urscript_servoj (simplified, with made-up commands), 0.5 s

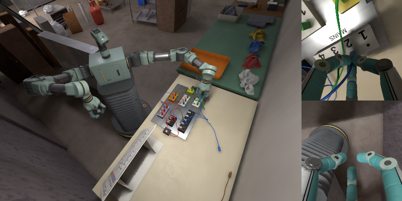R joints 126 30 -104 104 -93 106 -54, 435 -121 228, 0 0 -100, 0 -100 0, 23, tips 0 -19 146, 17 9 147, -17 10 147. L joints 101 76 -96 67 -127 116 83, 432 632 82, 3 -3 -100, -65 76 -4, 1, tips 0 9 145, 7 -4 145, -8 -4 144. Torso joints 266. Base. Camera 984 157 947, -59 8 -80, 26 96 -10
right: servoj([2.2032, 0.5233, -1.8159, 1.8197, -1.6151, 1.8520, -0.9376])
right: rq_move(214)
right: set_thumb([0.000, -0.019, 0.146])
right: set_index([0.017, 0.009, 0.147])
right: set_middle([-0.017, 0.010, 0.147])
left: servoj([1.7660, 1.3299, -1.6673, 1.1705, -2.2093, 2.0264, 1.4456])
left: rq_move(253)
left: set_thumb([0.000, 0.009, 0.145])
left: set_index([0.007, -0.004, 0.145])
left: set_middle([-0.008, -0.004, 0.144])
set_torso([0.266])
set_base([0.000, 0.000, 0.0000])

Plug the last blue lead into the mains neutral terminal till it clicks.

right: servoj([2.2013, 0.5167, -1.8178, 1.8097, -1.6151, 1.8536, -0.9423])
left: servoj([1.7335, 1.3266, -1.6652, 1.1582, -2.1898, 1.9952, 1.4543])
left: rq_move(255)
left: set_thumb([0.000, 0.001, 0.141])
left: set_index([-0.004, 0.002, 0.139])
left: set_middle([0.003, 0.002, 0.139])
set_base([0.000, 0.000, 0.0005])
